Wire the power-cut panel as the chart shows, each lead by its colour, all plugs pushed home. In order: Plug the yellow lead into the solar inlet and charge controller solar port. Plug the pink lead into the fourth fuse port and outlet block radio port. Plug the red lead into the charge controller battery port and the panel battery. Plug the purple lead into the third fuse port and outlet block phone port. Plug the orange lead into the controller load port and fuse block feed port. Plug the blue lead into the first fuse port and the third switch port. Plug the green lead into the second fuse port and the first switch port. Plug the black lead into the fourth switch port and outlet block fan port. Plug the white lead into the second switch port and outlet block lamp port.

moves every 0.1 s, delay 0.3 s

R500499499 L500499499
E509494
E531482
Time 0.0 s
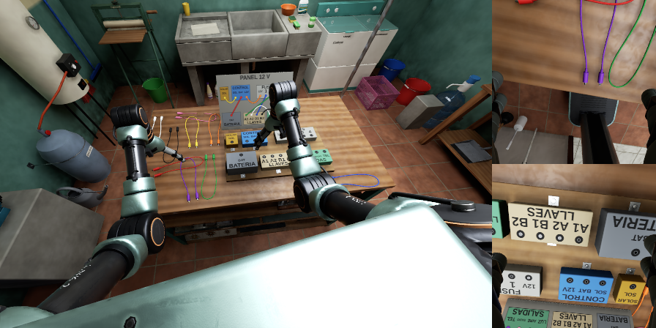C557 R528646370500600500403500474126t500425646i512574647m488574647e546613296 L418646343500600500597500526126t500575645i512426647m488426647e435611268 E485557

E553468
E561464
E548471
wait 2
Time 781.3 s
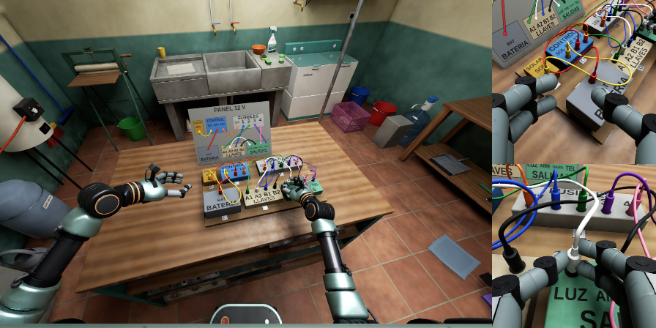C548 R548663367481547586595489528005t500487645i512509646m488509646e559632237 L444626339553558562576500435032t500525645i512476646m488476647e385612231 E500548

R501509498
R501510498
R501511498
R501513498
R501515498
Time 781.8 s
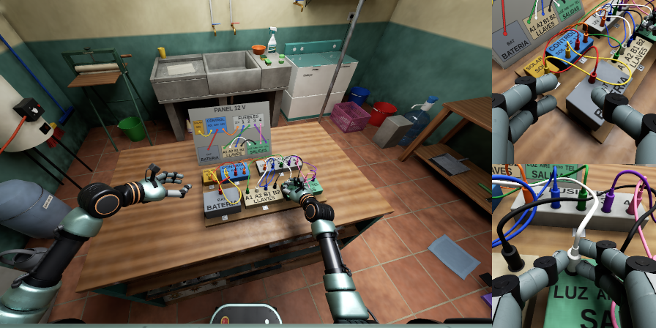C548 R548665367481546587596488527004t500488645i512510646m488509646e559632237 L444626339553558562576500435032t500525645i512476646m488476647e385612231 E500548

hold
hold
R501505498499500500500
R501501499500500500500t500513494i500491496m500492497
R501500499t500501498i500501499m500503500
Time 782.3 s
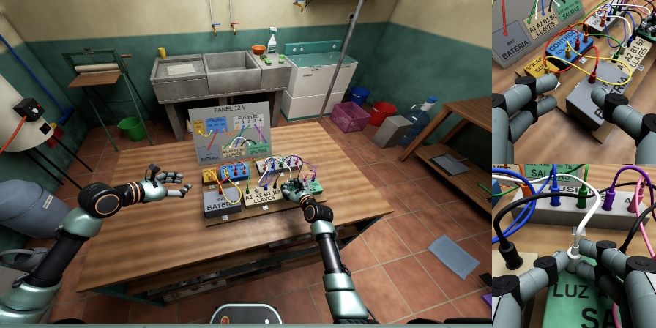C548 R548666368481545587596488527004t500488645i512510646m488508645e559632238 L444626339553557562576500435032t500525645i512476646m488476647e386612232 E500548

R501500499t500493500i500509500m500511501
Rt500491500i500510500m500512501
R501498497t500491501i500511501m500512501
R504490487t500495501i500506501m500505501
R507480475t500499500i500502500
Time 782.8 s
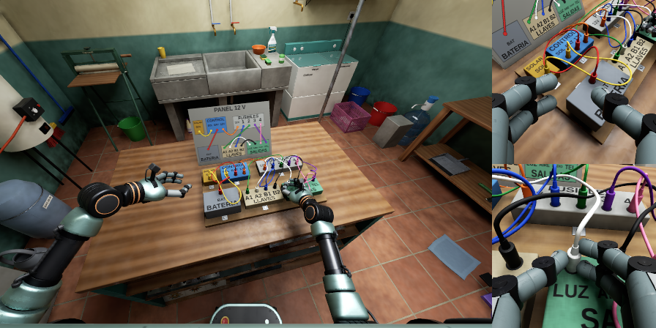C548 R548666367481545587596488527008t500486645i512512646m488511645e559632237 L444626339553558562576500435032t500525645i512476646m488476647e385612231 E500548

R507464470t500501500i500499500
R506450471500499501500m500499500
R507441478500496501500
R507442484499492501500t500496500i500504500m500503500
R506452484496486502500i500504500
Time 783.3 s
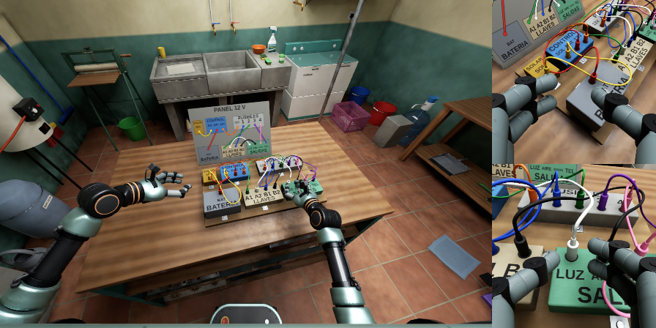C548 R550655357481545587596488527025t500478645i512521647m488521647e563632225 L444625339553558562576500435032t500525645i512476646m488476647e385612231 E500548

R505464479493480502500
R505473476491478502500
R505478475490481501500
R504485479491485501500
R501492487
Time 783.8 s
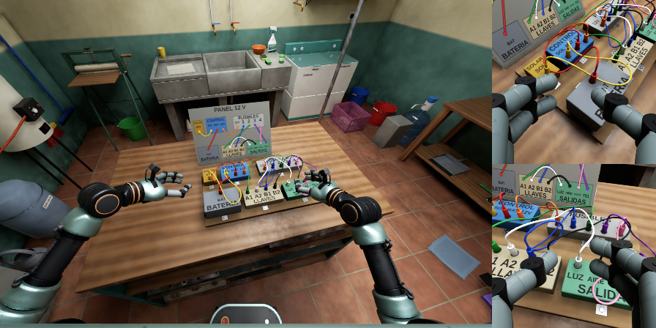C548 R553631346460551577587493549031t500475645i512524647m488523647e597622228 L444626339553558562576500435032t500525645i512476646m488476647e385612231 E500548

R500497495498497500500
R499499499
hold
hold
hold
